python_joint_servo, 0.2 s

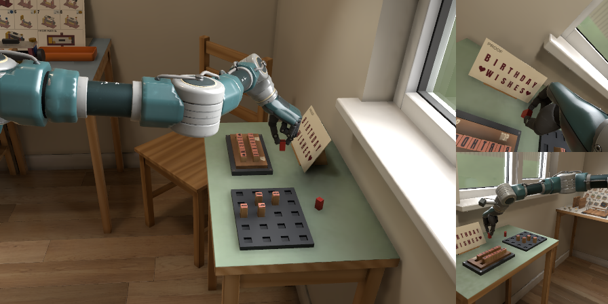R joints 80 38 -90 65 48 -75 84, 709 -298 95, -1 0 -100, 66 -75 -1, 5, tips 15 32 124, 16 59 125, 7 45 64, -10 42 56, -22 42 51. Torso joints 670. Base. Camera -125 -894 687, 61 59 -53, 71 -71 3
arm.servo_j([1.400, 0.655, -1.569, 1.134, 0.841, -1.312, 1.474])
arm.gripper.move(0.005)
arm.move_thumb(0.015, 0.032, 0.124)
arm.move_index(0.016, 0.059, 0.125)
arm.move_middle(0.007, 0.045, 0.064)
arm.move_ring(-0.010, 0.042, 0.056)
arm.move_little(-0.022, 0.042, 0.051)
torso.move(0.670)
base.move(0.000, 0.000, 0.000)

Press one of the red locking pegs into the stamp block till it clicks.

arm.servo_j([1.411, 0.541, -1.583, 1.060, 0.850, -1.294, 1.461])
arm.gripper.move(0.000)
arm.move_thumb(0.016, 0.040, 0.122)
arm.move_index(0.017, 0.051, 0.123)
arm.move_middle(0.007, 0.045, 0.063)
